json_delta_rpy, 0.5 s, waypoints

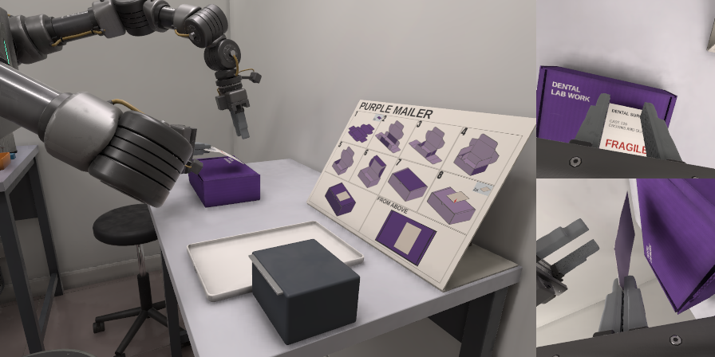R 545 -15 140, 77 62 -16, -21 1 -98, 0. L 657 5 171, 24 0 -97, -3 -100 0, 36. Base. Camera 340 -894 330, 39 87 -29, 92 -40 0

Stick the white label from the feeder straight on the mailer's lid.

{"right": {"position": {"x": -0.2, "y": 16.5, "z": -3.2}, "rotation": {"roll": -0.1, "pitch": 0.0, "yaw": 0.0}}, "left": {"position": {"x": 0.3, "y": 1.5, "z": 0.6}, "rotation": {"roll": -0.1, "pitch": -0.2, "yaw": 0.1}}}
